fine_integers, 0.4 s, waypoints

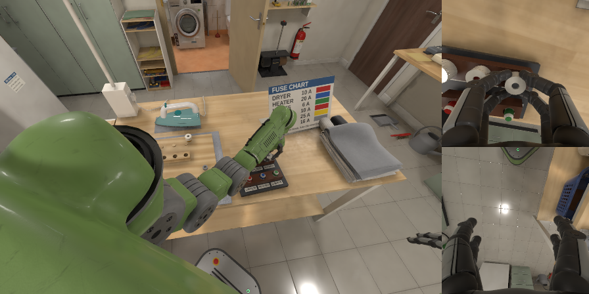R 469 -414 204, 0 1 -100, 58 81 1, 126, tips 18 -74 147, 18 74 147, -18 74 147, -18 -74 147. L 617 147 62, -1 0 -100, 86 -51 0, 10, tips 19 13 145, 18 -13 145, -18 -14 145, -18 13 145. Base. Head 37 53. Camera 95 43 766, 48 37 -80, 60 -80 0
46878,-41384,20445,9634,29901,125,12610,1842,-7385,14667,1842,7366,14673,-1842,7367,14673,-1842,-7367,14672,61660,14743,6164,27326,15494,-96,1033,1888,1310,14497,1842,-1323,14475,-1842,-1380,14505,-1842,1331,14511,0,0,0,6481,9199

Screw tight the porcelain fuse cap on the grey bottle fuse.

46847,-41355,20471,9634,29898,121,12610,1842,-7381,14669,1842,7362,14675,-1842,7362,14675,-1842,-7362,14674,61667,14748,6250,31164,4266,-9,34,1843,107,13971,1842,598,13581,-1842,753,13511,-1842,-808,13513,-5,3,4,6469,9199
